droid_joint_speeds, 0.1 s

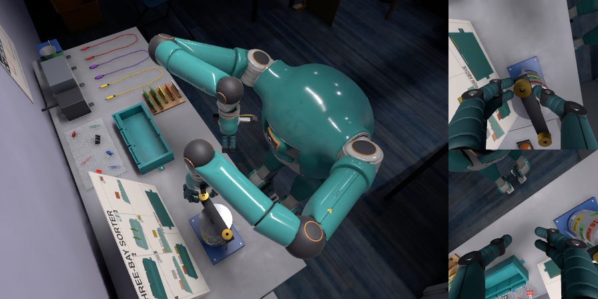R joints 130 59 -62 128 120 -96 48, 320 -79 217, 0 -1 -100, 59 81 0, 37, tips 0 -27 146, 12 27 147, -12 27 147. L joints 123 44 -66 93 -78 102 -131, 484 21 189, 1 0 -100, -87 48 0, 30, tips 0 24 145, 12 -23 146, -12 -23 146. Torso joints 381. Base. Camera 648 343 1007, -32 -43 -84, -81 59 0

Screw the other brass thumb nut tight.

[0.01, 0.00, 0.00, 0.01, 0.01, 0.00, 0.01, 0.70, 0.000, 0.000, 0.000, 0.000, 0.000, 0.000, 0.000, 0.000, 0.000, 0.39, 0.10, -0.25, -0.12, 0.33, -0.07, -0.09, 0.57, 0.000, 0.055, 0.000, 0.000, -0.057, 0.000, 0.000, -0.056, 0.000, -0.001, 0.000, 0.000, 0.00]
